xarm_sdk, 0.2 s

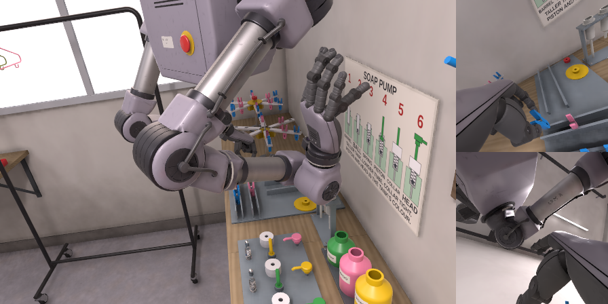R 70 -302 593, 60 -28 75, -75 12 65, 96, tips 15 -12 123, 26 105 124, 5 106 125, -16 106 122, -40 102 103. L 260 270 147, 0 0 -100, -94 33 0, 9, tips 15 -30 124, 22 -63 125, 5 -44 63, -12 -42 56, -28 -39 52. Base. Camera -421 -644 747, 49 75 -44, 79 -60 -14
right.set_servo_cartesian([70.1, -301.7, 592.7, 41.1, -7.9, 73.8])
right.set_gripper_position(850)
right.move_thumb(15.0, -12.1, 123.1)
right.move_index(25.9, 105.5, 124.4)
right.move_middle(5.0, 106.4, 125.3)
right.move_ring(-16.1, 106.2, 121.7)
right.move_little(-39.7, 102.0, 103.2)
left.set_servo_cartesian([259.8, 269.9, 146.9, -179.9, 0.3, -109.6])
left.set_gripper_position(80)
left.move_thumb(14.8, -29.6, 123.7)
left.move_index(21.9, -62.9, 124.9)
left.move_middle(5.0, -44.4, 62.9)
left.move_ring(-11.7, -42.3, 56.3)
left.move_little(-27.5, -39.3, 51.8)
base.move(0.0, 0.0, 0.0)

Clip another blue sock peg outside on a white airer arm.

right.set_servo_cartesian([70.2, -301.4, 592.4, 41.1, -8.0, 73.8])
right.move_thumb(15.0, -12.0, 123.1)
right.move_index(25.9, 105.4, 124.4)
right.move_middle(5.0, 106.3, 125.3)
right.move_ring(-16.1, 106.2, 121.8)
left.set_servo_cartesian([279.2, 309.3, 177.9, -179.9, 0.3, -102.6])
left.set_gripper_position(0)
left.move_thumb(17.2, -40.8, 120.7)
left.move_index(20.9, -52.1, 121.1)
left.move_middle(5.0, -44.4, 62.7)
left.move_ring(-11.6, -42.4, 56.2)
left.move_little(-27.5, -40.2, 50.9)
base.move(-0.3, 0.0, 0.0)
